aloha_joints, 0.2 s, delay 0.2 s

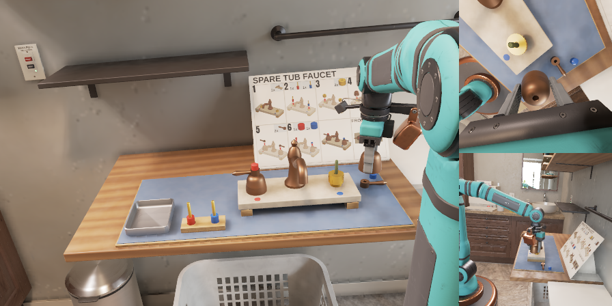R joints 16 -8 116 1 71 107, 542 -139 879, 0 1 -100, 83 -56 0, 55. Camera -289 292 1364, 90 -8 -44, -14 -99 -9
[0.287, -0.136, 2.029, 0.014, 1.246, 1.871, 0.50]

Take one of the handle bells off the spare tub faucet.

[0.340, -0.090, 2.145, 0.002, 1.089, 1.891, 0.41]
